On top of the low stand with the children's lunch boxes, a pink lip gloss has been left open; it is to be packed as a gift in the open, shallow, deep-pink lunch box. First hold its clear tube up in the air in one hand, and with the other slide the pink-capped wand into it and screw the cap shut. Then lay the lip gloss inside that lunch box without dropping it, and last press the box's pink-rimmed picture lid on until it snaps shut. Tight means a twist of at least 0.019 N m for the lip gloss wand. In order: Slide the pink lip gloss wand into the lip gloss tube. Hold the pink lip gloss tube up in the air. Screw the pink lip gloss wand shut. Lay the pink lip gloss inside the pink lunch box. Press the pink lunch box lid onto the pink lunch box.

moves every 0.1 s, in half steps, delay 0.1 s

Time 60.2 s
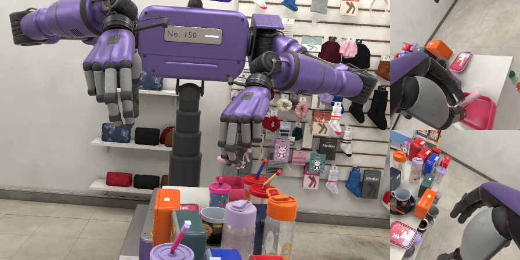C512 R456545512514599502496503400102t526517718i542646720m511646719r483571616l462568605e346486617 L538583553506600498555498584014t526439717i542399718m511399718r482425598l461427589e662520636

R500500503496498499500 L502502504
L500498503497498500500
L500498503
hold
L499498502
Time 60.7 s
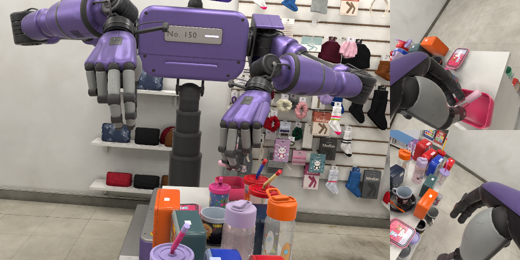C512 R455546511511599500501500400102t526517718i542646720m511646719r483571616l462568605e346487617 L539586553508600501556495583014t526439717i542399718m511399718r482425598l461427589e662520636

R500498503 L499506502
L500520500
L499536502
L499542502
L500538503499498502500
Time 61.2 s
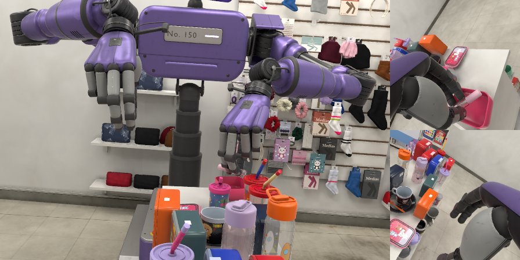C512 R455546511511599500501500400102t526517718i542646720m511646719r483571616l462568605e346487617 L539590553508600501556495583014t526439717i542399718m511399718r482425598l461427589e661522636

L500528503
L500520503e490512497
L498516503e489506495
L498514503
L498514506
